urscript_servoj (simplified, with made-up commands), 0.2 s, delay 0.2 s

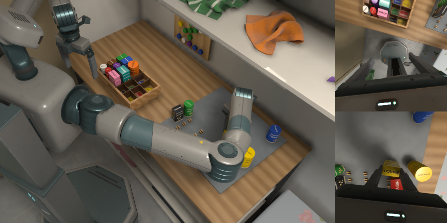R joints 72 90 -83 101 -93 79 44, 437 -633 94, 0 0 -100, -53 -84 0, 59. L joints 110 12 -72 137 -61 90 -52, 284 10 339, 0 0 -100, 0 -100 0, 128. Torso joints 695. Base. Camera -333 -711 1177, 55 28 -79, 46 -89 0
right: servoj([1.2503, 1.5628, -1.4511, 1.7699, -1.6172, 1.3773, 0.7763])
right: rq_move(138)
left: servoj([1.9192, 0.2016, -1.2637, 2.3895, -1.0668, 1.5655, -0.9014])
left: rq_move(0)
set_torso([0.695])
set_base([0.000, 0.000, 0.0000])

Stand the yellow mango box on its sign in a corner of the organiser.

right: servoj([1.3340, 1.5791, -1.3350, 1.7923, -1.5716, 1.5727, 0.7775])
right: rq_move(143)
left: servoj([1.9192, 0.2020, -1.2636, 2.3903, -1.0668, 1.5653, -0.9010])
set_base([0.000, 0.000, 0.0001])
